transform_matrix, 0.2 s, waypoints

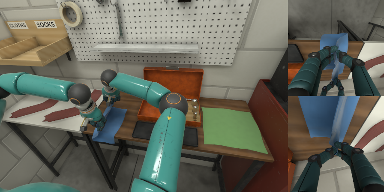R 640 40 87, 40 27 -87, -20 96 21, 0, tips 0 -3 146, 12 4 147, -12 3 146. L 454 41 87, 23 8 -97, 4 99 9, 0, tips 0 4 146, 12 -3 147, -12 -4 148. Base. Camera 45 -280 596, 78 18 -61, 17 -98 -7
right matrix: -0.893 -0.196 0.405 0.640 -0.086 0.958 0.274 0.040 -0.441 0.210 -0.872 0.087; gripper: 0.000; thumb: 0.000 -0.003 0.146; index: 0.012 0.004 0.147; middle: -0.012 0.003 0.146
left matrix: -0.973 0.039 0.230 0.454 0.059 0.995 0.080 0.041 -0.225 0.092 -0.970 0.087; gripper: 0.000; thumb: 0.000 0.004 0.146; index: 0.012 -0.003 0.147; middle: -0.012 -0.004 0.148
base: 0.000 0.000 0.000

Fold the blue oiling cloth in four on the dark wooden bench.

right matrix: -0.906 -0.196 0.375 0.640 -0.076 0.947 0.312 0.023 -0.416 0.254 -0.873 0.068; thumb: 0.000 0.017 0.134; index: 0.012 -0.013 0.139; middle: -0.012 -0.012 0.139
left matrix: -0.973 0.031 0.229 0.453 0.066 0.987 0.146 0.027 -0.222 0.157 -0.962 0.067; thumb: 0.000 -0.016 0.134; index: 0.012 0.013 0.139; middle: -0.012 0.015 0.138
